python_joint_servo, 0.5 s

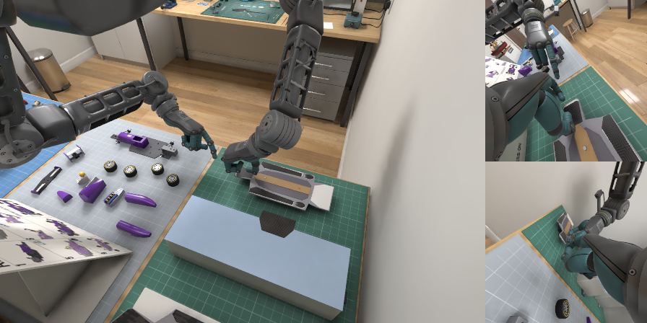R joints -26 14 -73 102 -74 -91 70, 117 -24 909, 18 -42 -89, 98 5 18, 0, tips 33 78 95, 29 110 121, 6 40 64, -10 38 58. L joints 63 7 -117 80 105 -65 -111, 267 -17 892, 2 0 -100, 100 4 2, 16, tips 17 -26 106, 17 -69 108, 6 -44 74, -10 -40 66. Torso joints 730. Base. Camera 468 -461 1470, -27 62 -74, 92 38 -2
right.servo_j([-0.459, 0.241, -1.277, 1.774, -1.285, -1.592, 1.219])
right.gripper.move(0.000)
right.move_thumb(0.033, 0.078, 0.095)
right.move_index(0.029, 0.110, 0.121)
right.move_middle(0.006, 0.040, 0.064)
right.move_ring(-0.010, 0.038, 0.058)
left.servo_j([1.104, 0.127, -2.043, 1.399, 1.836, -1.140, -1.931])
left.gripper.move(0.016)
left.move_thumb(0.017, -0.026, 0.106)
left.move_index(0.017, -0.069, 0.108)
left.move_middle(0.006, -0.044, 0.074)
left.move_ring(-0.010, -0.040, 0.066)
torso.move(0.730)
base.move(0.000, 0.000, 0.000)

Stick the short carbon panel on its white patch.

right.move_thumb(0.033, 0.078, 0.094)
right.move_index(0.028, 0.109, 0.121)
left.servo_j([1.085, 0.084, -2.051, 1.343, 1.822, -1.194, -2.044])
left.move_thumb(0.017, -0.025, 0.106)
